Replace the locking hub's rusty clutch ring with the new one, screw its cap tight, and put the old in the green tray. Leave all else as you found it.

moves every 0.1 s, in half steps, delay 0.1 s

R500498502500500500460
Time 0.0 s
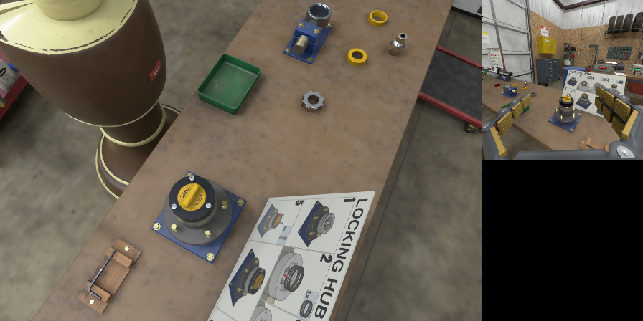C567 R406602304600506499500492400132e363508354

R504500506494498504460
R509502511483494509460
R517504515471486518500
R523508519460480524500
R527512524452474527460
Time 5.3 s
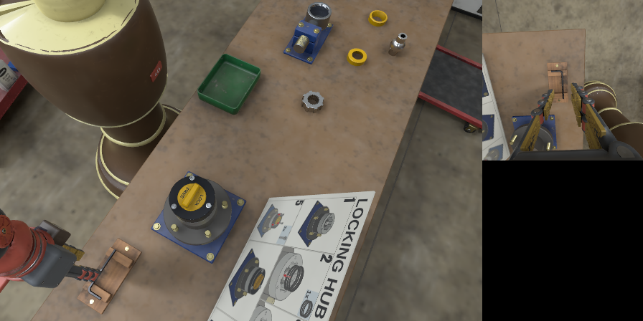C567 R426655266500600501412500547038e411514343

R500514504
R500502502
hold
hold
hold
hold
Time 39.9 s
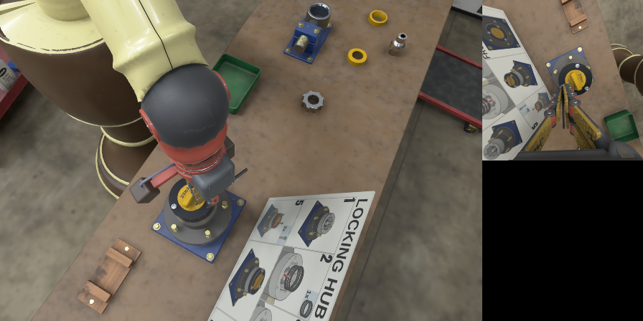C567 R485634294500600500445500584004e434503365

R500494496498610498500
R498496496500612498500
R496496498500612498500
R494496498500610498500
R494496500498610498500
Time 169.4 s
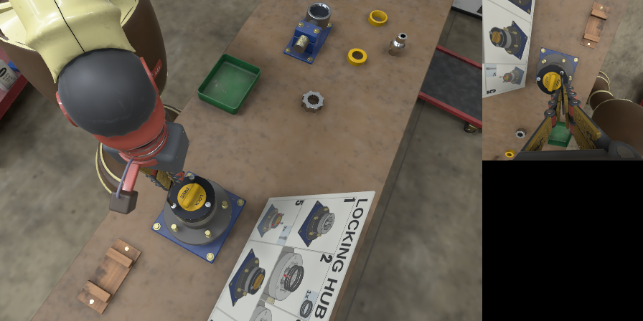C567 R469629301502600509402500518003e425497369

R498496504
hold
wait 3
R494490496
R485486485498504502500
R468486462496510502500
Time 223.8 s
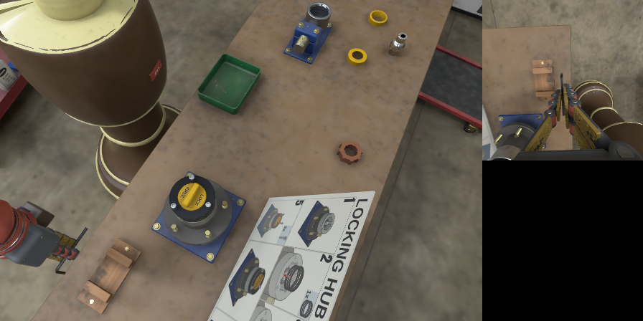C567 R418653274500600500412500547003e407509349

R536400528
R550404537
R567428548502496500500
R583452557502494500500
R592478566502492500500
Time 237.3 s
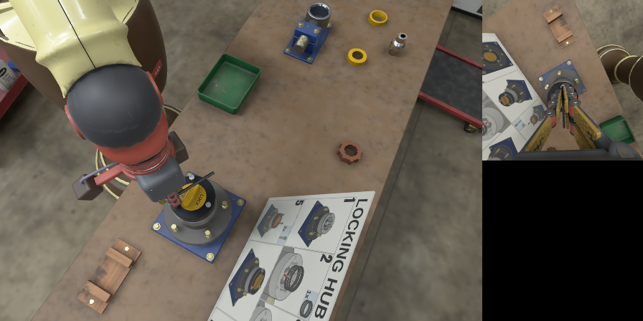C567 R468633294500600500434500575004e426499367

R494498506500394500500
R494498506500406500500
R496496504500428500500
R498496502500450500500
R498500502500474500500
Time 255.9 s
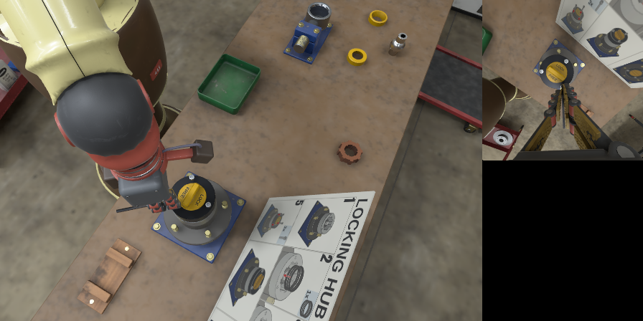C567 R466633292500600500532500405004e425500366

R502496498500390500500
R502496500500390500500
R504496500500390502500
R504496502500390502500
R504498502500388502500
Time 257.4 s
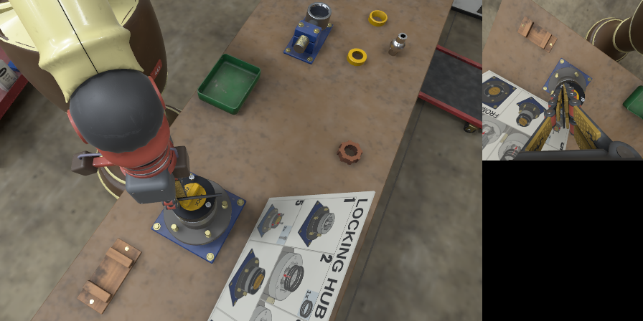C567 R469633293500600500477500597004e427500366

R495496508500388500500
R494496506500390500500
R494496506500398502500
R494496506500408502500
R496498504500428500500
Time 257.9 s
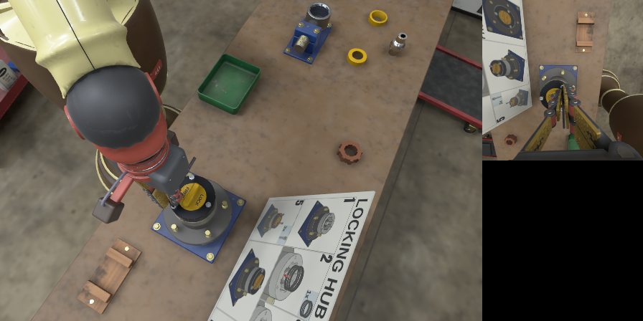C567 R468633294500600500406500534004e426500367

R496500502500450500500
R498502502500474500500
R498502504
R498504504
R498504502
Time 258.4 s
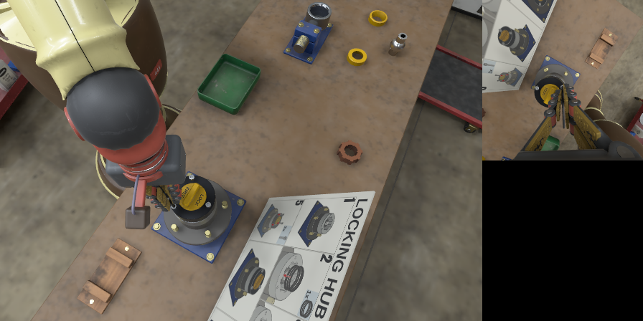C567 R467634294500600500400500495004e426500367

hold
R500500502
hold
hold
R500498502500524500500
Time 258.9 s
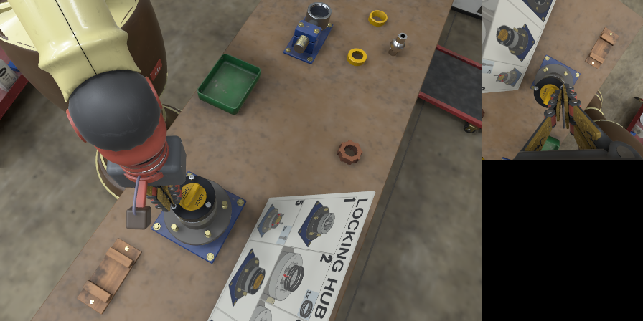C567 R467635294500600500400500495004e426500366

R502498502500552500500
R502498500498580500500
R504496500498598498500
R502496498498612498500
R502498496498618498500
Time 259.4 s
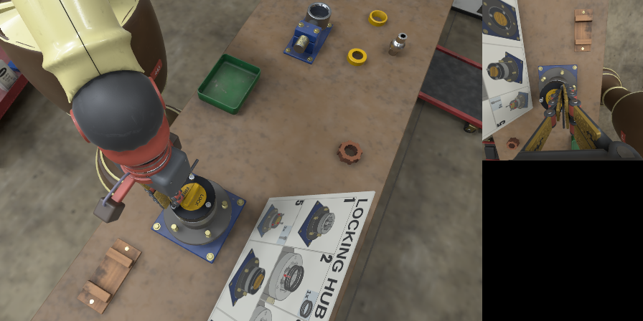C567 R468635294500600500416500555004e427500366

R502498496500620500500
R500498496500622500500
R498498496498622500500
R496498496498620500500
R496498496498620498500
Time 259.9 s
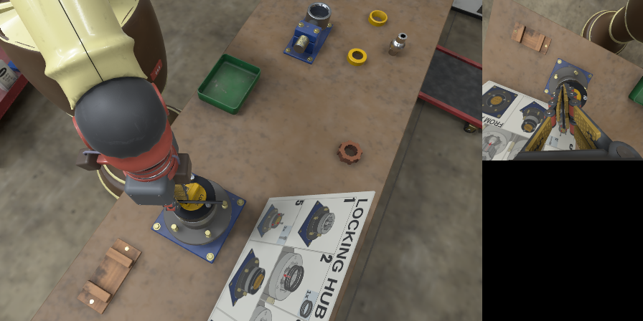C567 R469635292500600500512500599004e427501365

R494498498498620498500
R494498498498622500500
R492498499500622500500
R492498501500620500500
R492498501498620500500
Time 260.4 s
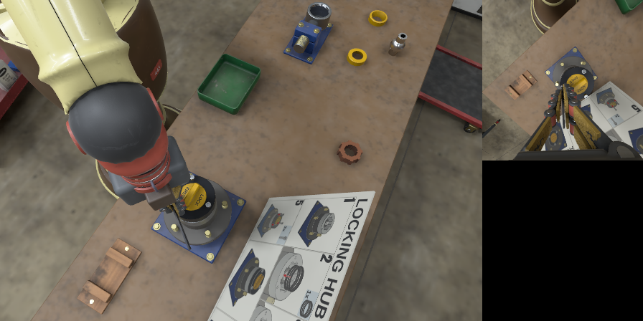C567 R468635291500600500594500533004e427501364

R492498503498620500500
R492498505498620500500
R494498506500622498500
R494498508500622498500
R495498508500620500500
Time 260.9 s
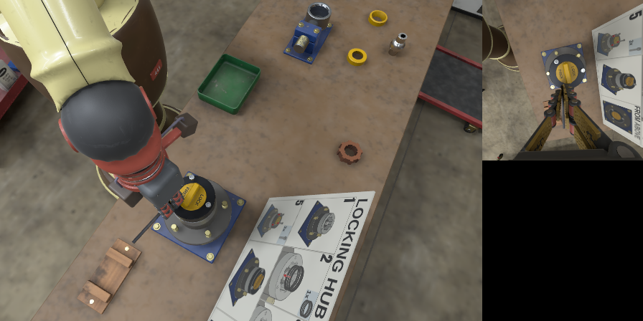C567 R466635291501600500572500430004e426501365

R497498508500620500500
R499498510500620500500
R499498508500618500500
R499498508500600500500
R500496506498574498500
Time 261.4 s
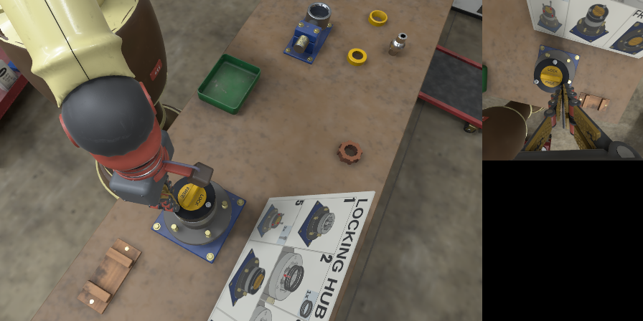C567 R466635293500600500472500404004e426501365

R500490504498536500500
R500484502500500500500
R498484500500462500500
R498490500500432500500
R498496498500408500500
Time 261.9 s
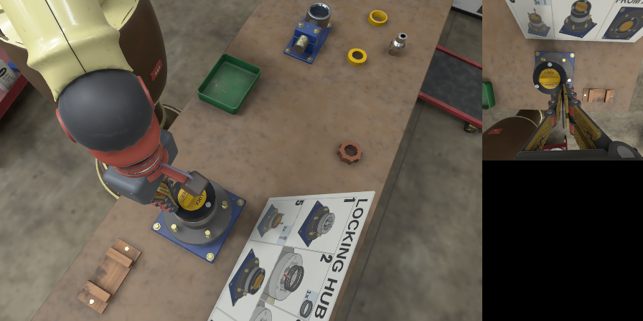C567 R466634293500600500467500406004e425500367

R498496496500396502500
R498496496500392502500
R502496498500390500500
R502496498500390500500
R502496498500390502500
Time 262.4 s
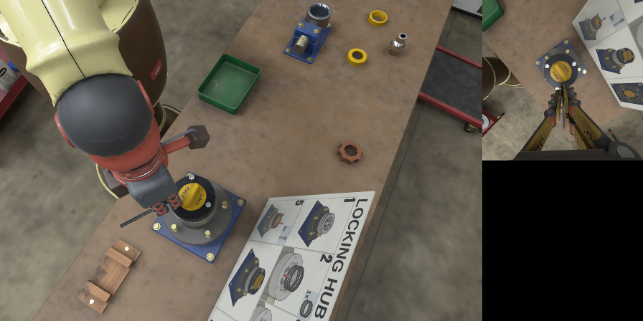C567 R466634292500600500559500419004e425500366

R502496500500390502500
R504496502502388502500
R504496502502388500500
R504496502500390500500
R504498502500390500500
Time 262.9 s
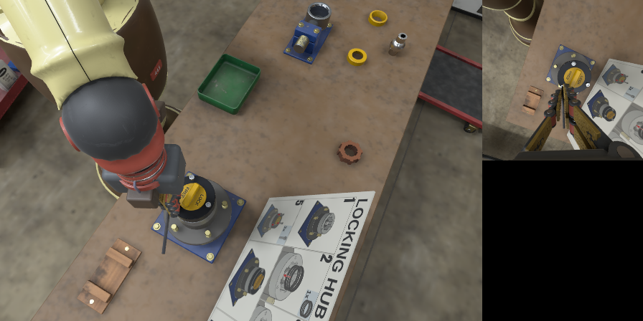C567 R467634291500600500600500508004e426501365

R504496504500390502500
R504496506500390502500
R503496508500390500500
R501496508500390500500
R499496508500390500500
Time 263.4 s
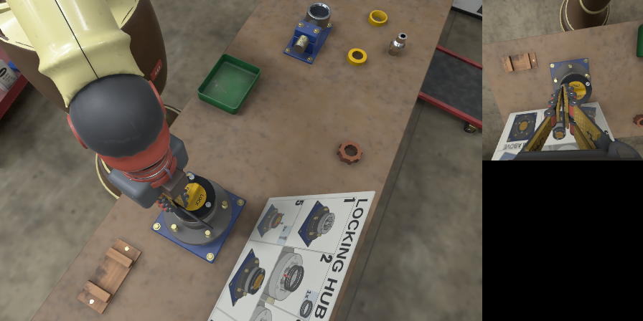C567 R469634292500600500546500589004e427501365

R499496508500390500500
R499498508500390500500
R497496508500388502500
R495496508500388502500
R495496508500390500500
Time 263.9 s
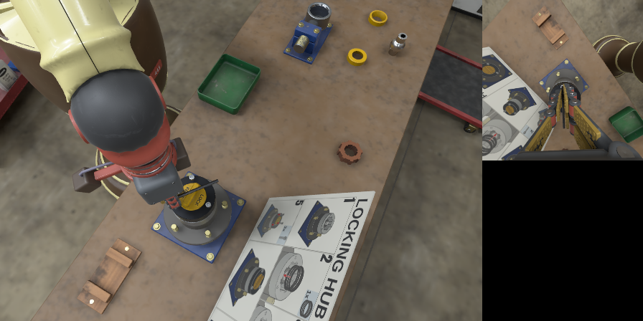C567 R469634293500600500449500586004e427500366

R496496506500392500500
R494496506500398500500
R494496506500406500500
R494498504500428500500
R496498502500450500500
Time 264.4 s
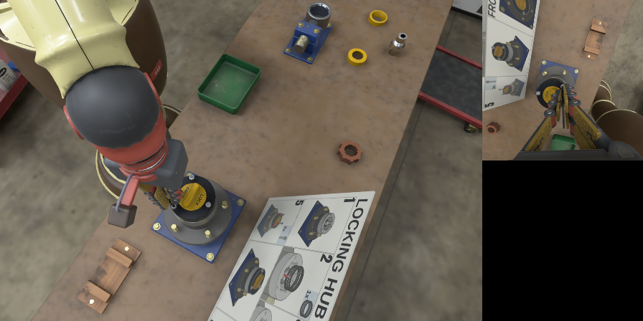C567 R468634294500600500401500511004e426500367

R498502502500474500500
R500504502
R500504504
R498504504
hold
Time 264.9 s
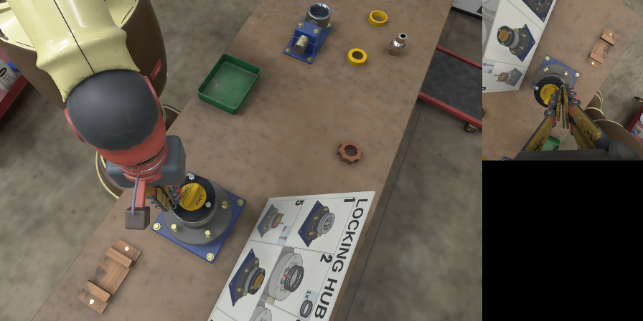C567 R467635294500600500400500495004e426500366

hold
hold
R500498502500524500500
R502498502500552500500
R504498500498578500500
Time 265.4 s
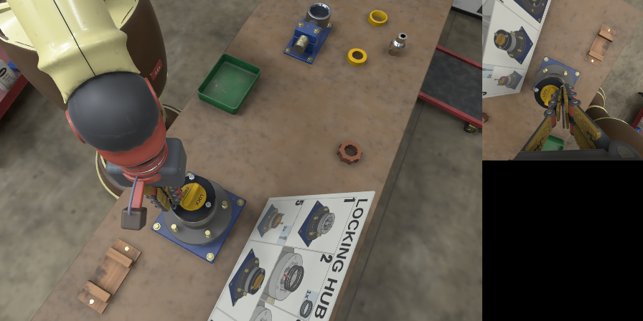C567 R467635294500600500400500507004e426500366

R504498500498598500500
R504496498498612498500
R502496496500618498500
R502496496500620498500
R500498496498622500500
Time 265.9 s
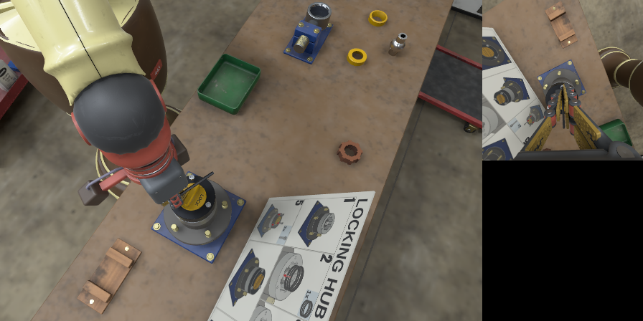C567 R469635294500600500448500585004e427501366

R498498496498622500500
R496498496498620500500
R496496496500620498500
R494496498498620498500
R494496498498622500500
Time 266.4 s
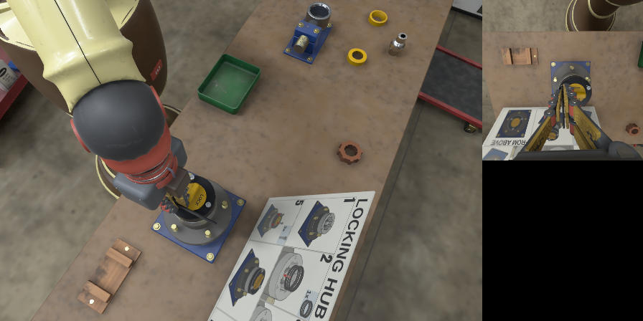C567 R469636292500600500553499585004e427501364

R492498499500622500500
R492498499500620500500
R492498501498620500500
R492496503498620500500
R492496505498620500500
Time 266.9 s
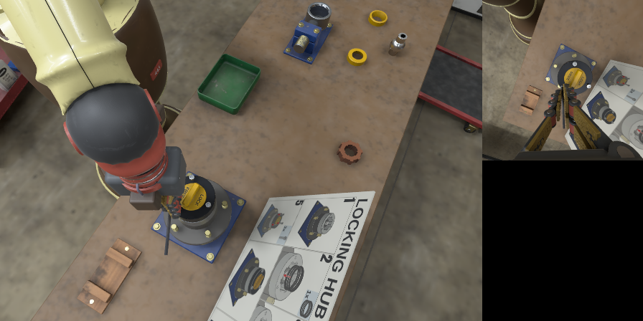C567 R467636291500600500599500490004e426501364

R494498506500622500500
R494498508500622500500
R495498508500620498500
R497498508498620498500
R499498508500620500500
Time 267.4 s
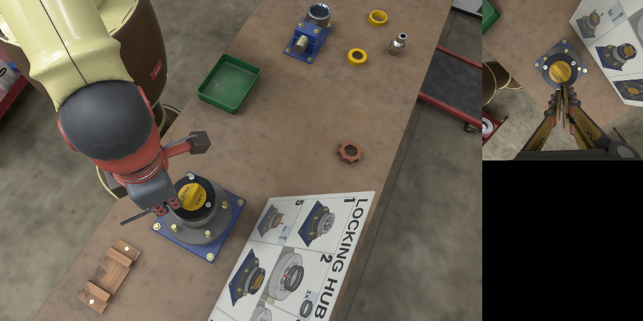C567 R466636292501600500535500406004e426501365

R499498508500618500500
R499498508500600500500
R500496506498574500500
R500490504500536500500
R500484502500500500500
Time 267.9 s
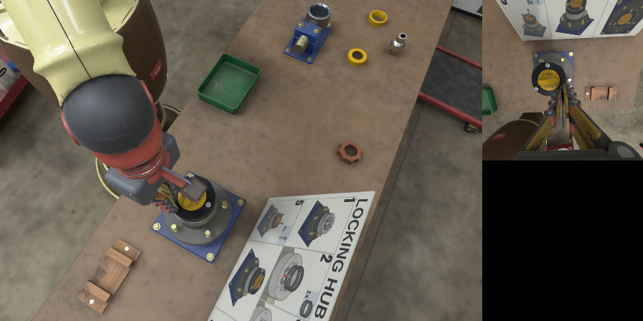C567 R466636293500600500451500413004e426501366

R498484500500462500500
R498490500500432500500
R498496500500408500500
R498496496500396500500
R498496496500392500500
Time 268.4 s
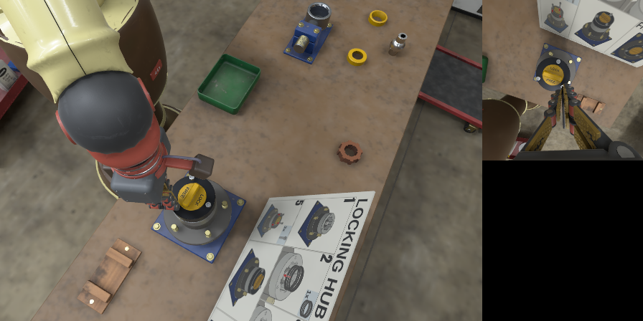C567 R466634293500600500502500400004e425500366

R500496498500390500500
R502496498500390502500
R504496498500390502500
R504496500500390502500
R504498502500388500500
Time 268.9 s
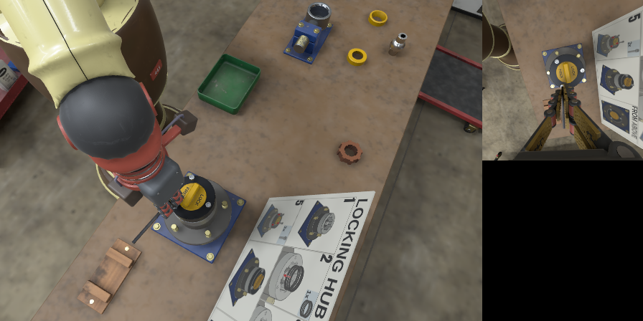C567 R467634291500600500586500449004e426500365

R504496502500388500500
R504496502500390502500
R504496504500390502500
R504498504500390502500
R502496506500390500500
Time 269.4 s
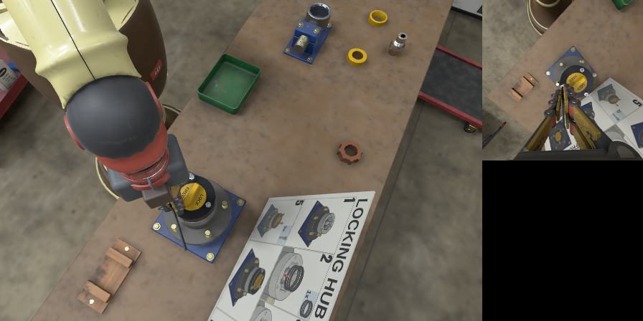C567 R468634291500600500589500546004e426501365

R502496506502390500500
R501496508500390502500
R501496508500390502500
R499496508500390500500
R497496508500390500500
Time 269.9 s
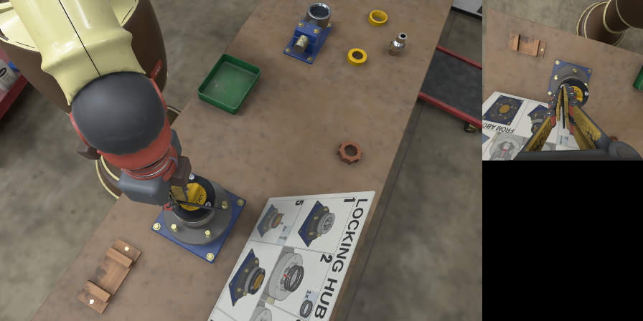C567 R469634293500600500508500600004e427500366

R497496508500388500500
R497496508500388502500
R495496508500390502500
R494496506500392500500
R494496506500398500500
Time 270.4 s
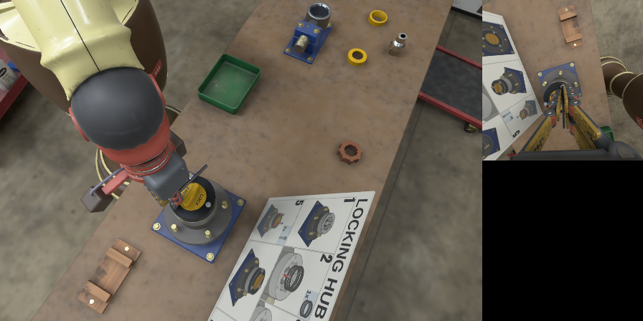C567 R468634294500600500419500559004e426500366

R494496504500406500500
R496498504500428500500
R496500504500450500500
R498502504500474500500
R498502502
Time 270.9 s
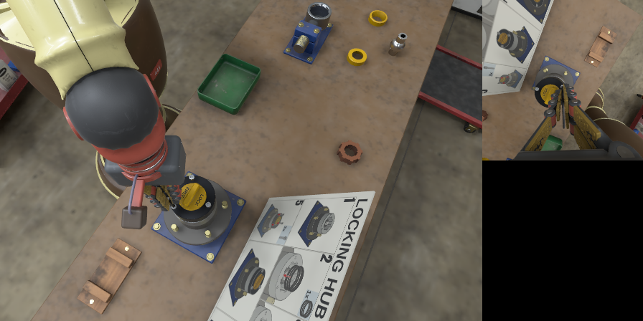C567 R467634294500600500400500496004e426500367

R500504502
R500504502
R500504502
hold
hold
